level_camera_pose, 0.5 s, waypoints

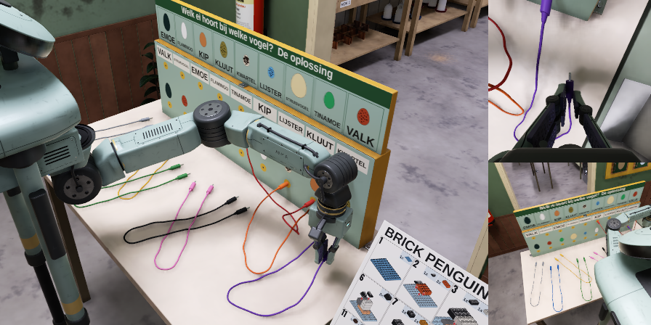R 192 847 817, 1 100 1, 83 -1 -56, 11. Base. Camera 922, 0 58 82, 100 0 0
R548712454501600501583499444011 B500500500

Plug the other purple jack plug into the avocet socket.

R532680469501600501573500431000
